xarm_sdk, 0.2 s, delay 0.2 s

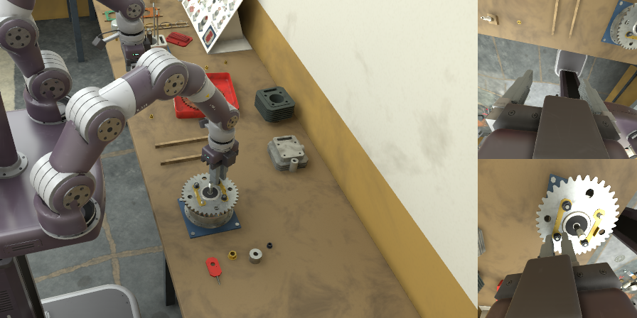R 463 -22 117, -1 0 -100, -90 -43 1, 18. L 285 221 311, 1 1 -100, -1 -100 -1, 94. Base. Camera 88 -1007 1199, 29 66 -69, 94 -32 9
right.set_servo_cartesian([462.7, -21.7, 116.6, 179.7, 0.1, -64.8])
right.set_gripper_position(163)
left.set_servo_cartesian([285.1, 221.2, 310.9, -179.6, -0.4, -0.4])
left.set_gripper_position(850)
base.move(0.0, 0.0, 0.0)

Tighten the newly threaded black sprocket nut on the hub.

right.set_servo_cartesian([462.3, -22.2, 116.4, 179.9, 0.4, -13.9])
base.move(0.0, 0.2, 0.0)
